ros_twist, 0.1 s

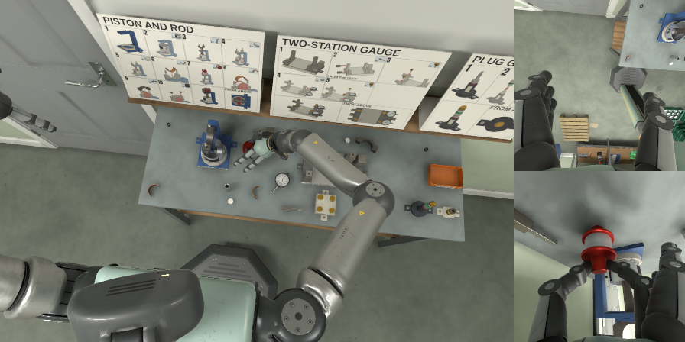R 602 -71 75, 16 56 -81, -96 27 0, 15, tips 0 -18 144, 23 89 140, 0 15 145, -23 87 141. L 437 471 509, 0 0 -100, 0 -100 0, 126, tips 0 76 145, 23 -74 147, 0 -74 147, -23 -74 147. Base. Camera 165 -145 1307, 27 3 -96, 12 -99 0

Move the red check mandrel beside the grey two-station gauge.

right_twist: {linear: {x: 0.001, y: 0.000, z: 0.050}, angular: {x: 0.00, y: 0.00, z: 0.00}}
right_gripper: {position: 0.000}
right_thumb: {thumb_x: 0.000, thumb_y: 0.000, thumb_z: 0.000}
right_index: {index_x: 0.000, index_y: -0.016, index_z: 0.013}
right_middle: {middle_x: 0.000, middle_y: 0.000, middle_z: 0.000}
right_ring: {ring_x: 0.000, ring_y: -0.017, ring_z: 0.006}
left_twist: {linear: {x: 0.000, y: 0.000, z: 0.000}, angular: {x: 0.00, y: 0.00, z: 0.00}}
left_gripper: {position: 0.126}
left_thumb: {thumb_x: 0.000, thumb_y: 0.000, thumb_z: 0.000}
left_index: {index_x: 0.000, index_y: 0.000, index_z: 0.000}
left_middle: {middle_x: 0.000, middle_y: 0.000, middle_z: 0.000}
left_ring: {ring_x: 0.000, ring_y: 0.000, ring_z: 0.000}
cmd_vel: {linear: {x: 0.000, y: 0.000}, angular: {z: 0.00}}
